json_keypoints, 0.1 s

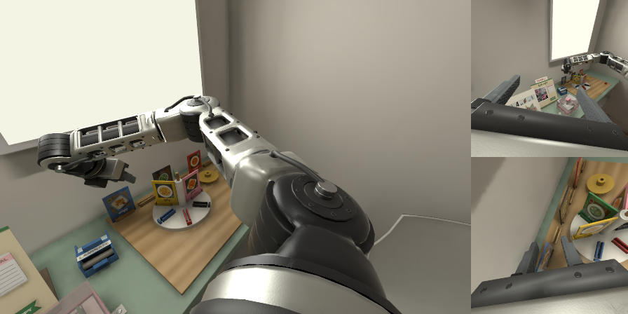R 547 -400 152, 19 -61 -77, -96 -27 -3, 44. L 304 240 439, 60 -79 -11, -79 -57 -22, 110. Base. Head -70 28. Camera 71 -86 473, 29 -83 -47, -94 -33 0
{"right": {"points": [523.7, -326.1, 243.8, 577.7, -391.0, 152.8, 516.3, -408.3, 151.0]}, "left": {"points": [231.5, 335.0, 451.8, 252.3, 202.9, 424.4, 355.1, 277.1, 453.0]}, "base": [0.0, 0.0, 0.000], "head": [-1.229, 0.494]}

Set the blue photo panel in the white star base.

{"right": {"points": [539.7, -315.9, 240.3, 583.9, -389.5, 150.7, 520.6, -397.5, 148.7]}, "left": {"points": [231.7, 335.1, 451.7, 252.2, 203.0, 424.3, 355.1, 277.0, 453.0]}, "head": [-1.227, 0.495]}
